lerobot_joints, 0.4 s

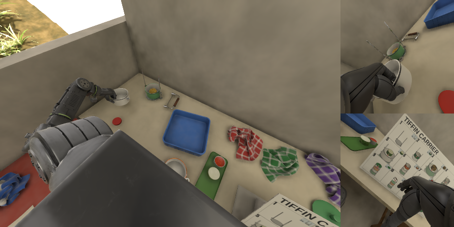R joints 27 117 -133 133 -88 -46 150, 59 -399 917, 0 0 -100, 100 0 0, 81, tips 13 -10 103, 18 89 104, 3 90 105, -11 90 102, -24 88 86. L joints -31 50 46 78 85 -66 -55, 302 626 911, 0 0 -100, -98 19 0, 0, tips 15 -33 104, 18 -44 106, 2 -40 104, -11 -39 102, -22 -42 92. Torso joints 814. Base. Head 35 55. Camera 109 42 1474, 47 33 -82, 57 -82 0
{"right_j1.pos": 27.2, "right_j2.pos": 117.1, "right_j3.pos": -133.1, "right_j4.pos": 133.1, "right_j5.pos": -87.5, "right_j6.pos": -46.3, "right_j7.pos": 149.7, "right_grip.pos": 100, "right_thumb_x.pos": 12.5, "right_thumb_y.pos": -10.4, "right_thumb_z.pos": 103.3, "right_index_x.pos": 17.7, "right_index_y.pos": 89.0, "right_index_z.pos": 104.3, "right_middle_x.pos": 3.3, "right_middle_y.pos": 89.6, "right_middle_z.pos": 105.3, "right_ring_x.pos": -10.5, "right_ring_y.pos": 89.9, "right_ring_z.pos": 102.2, "right_little_x.pos": -23.7, "right_little_y.pos": 87.9, "right_little_z.pos": 85.8, "left_j1.pos": -31.0, "left_j2.pos": 50.0, "left_j3.pos": 45.5, "left_j4.pos": 77.6, "left_j5.pos": 85.4, "left_j6.pos": -65.8, "left_j7.pos": -55.2, "left_grip.pos": 0, "left_thumb_x.pos": 15.3, "left_thumb_y.pos": -33.1, "left_thumb_z.pos": 103.7, "left_index_x.pos": 17.6, "left_index_y.pos": -44.3, "left_index_z.pos": 106.1, "left_middle_x.pos": 2.0, "left_middle_y.pos": -39.9, "left_middle_z.pos": 103.6, "left_ring_x.pos": -10.5, "left_ring_y.pos": -38.6, "left_ring_z.pos": 101.8, "left_little_x.pos": -21.9, "left_little_y.pos": -42.1, "left_little_z.pos": 91.7, "t1.pos": 814.4, "forward.pos": 0.0, "left.pos": 0.0, "turn_left.pos": 0.0, "pan.pos": 35.0, "tilt.pos": 55.0}

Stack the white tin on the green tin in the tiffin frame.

{"right_j1.pos": 27.4, "right_j2.pos": 116.8, "right_j3.pos": -133.2, "right_j4.pos": 132.8, "right_j5.pos": -87.4, "right_j6.pos": -46.5, "right_j7.pos": 149.6, "right_grip.pos": 100, "right_thumb_x.pos": 12.5, "right_thumb_y.pos": -10.3, "right_thumb_z.pos": 103.3, "right_index_x.pos": 17.8, "right_index_y.pos": 89.0, "right_index_z.pos": 104.3, "right_middle_x.pos": 3.3, "right_middle_y.pos": 89.6, "right_middle_z.pos": 105.3, "right_ring_x.pos": -10.6, "right_ring_y.pos": 89.9, "right_ring_z.pos": 102.2, "right_little_x.pos": -23.7, "right_little_y.pos": 87.8, "right_little_z.pos": 85.8, "left_j1.pos": -32.5, "left_j2.pos": 50.9, "left_j3.pos": 48.5, "left_j4.pos": 83.0, "left_j5.pos": 87.2, "left_j6.pos": -67.5, "left_j7.pos": -52.4, "left_grip.pos": 0, "left_thumb_x.pos": 13.3, "left_thumb_y.pos": -71.1, "left_thumb_z.pos": 77.7, "left_index_x.pos": 14.3, "left_index_y.pos": -16.4, "left_index_z.pos": 90.1, "left_middle_x.pos": 4.4, "left_middle_y.pos": -32.2, "left_middle_z.pos": 98.9, "left_ring_x.pos": -9.3, "left_ring_y.pos": -34.1, "left_ring_z.pos": 99.3, "left_little_x.pos": -21.0, "left_little_y.pos": -40.2, "left_little_z.pos": 91.0, "t1.pos": 815.7, "forward.pos": 0.1, "left.pos": 0.0, "turn_left.pos": 0.0, "pan.pos": 34.9, "tilt.pos": 55.0}
